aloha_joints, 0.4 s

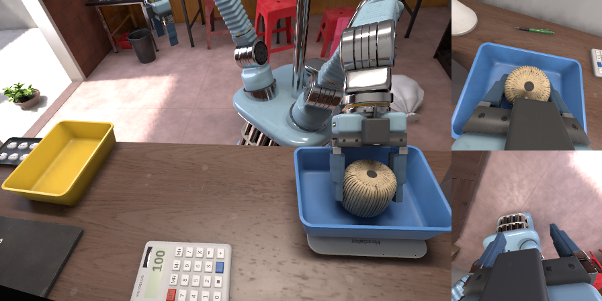R joints -17 8 6 74 -20 105 20, 424 -202 39, 0 0 -100, 0 -100 0, 94. L joints 43 4 20 67 -37 59 24, 483 617 57, 47 52 -72, 75 -66 1, 74. Torso joints 182. Camera 770 719 447, -32 -61 -73, -80 58 -13
[0.745, 0.072, 0.353, 1.178, -0.639, 1.023, 0.424, 0.79, -0.303, 0.143, 0.111, 1.289, -0.348, 1.841, 0.342, 1.00, 0.182]

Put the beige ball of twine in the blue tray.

[0.748, 0.068, 0.349, 1.195, -0.637, 1.010, 0.427, 0.91, -0.303, 0.143, 0.111, 1.289, -0.348, 1.841, 0.342, 1.00, 0.182]
